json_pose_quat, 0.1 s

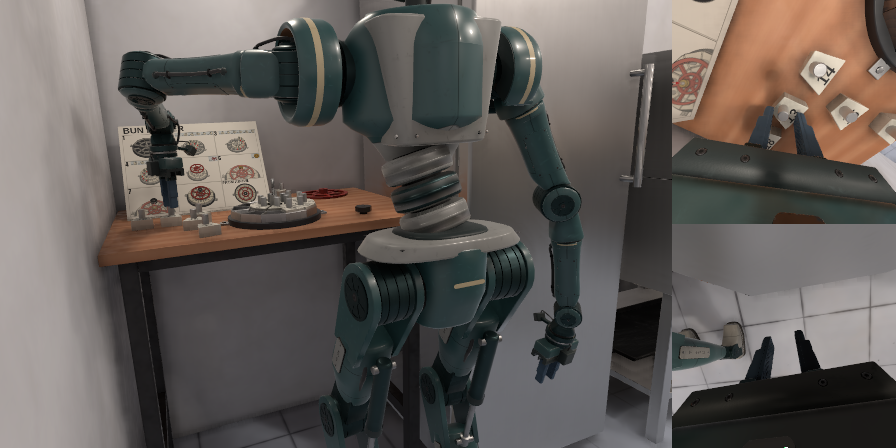R 77 -428 442, 24 2 -97, 7 -100 0, 30. L 524 456 940, 0 0 -100, -93 -37 0, 30. Base. Camera -743 468 1131, 91 -35 -22, -36 -93 -4
{"right": {"position": [0.077, -0.428, 0.442], "rotation": [0.006, -0.992, -0.034, -0.123], "gripper": 0.030}, "left": {"position": [0.524, 0.456, 0.940], "rotation": [0.000, 0.828, -0.561, -0.001], "gripper": 0.030}, "base": [0.000, 0.000, 0.000]}

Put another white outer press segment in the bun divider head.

{"left": {"position": [0.525, 0.456, 0.925]}}
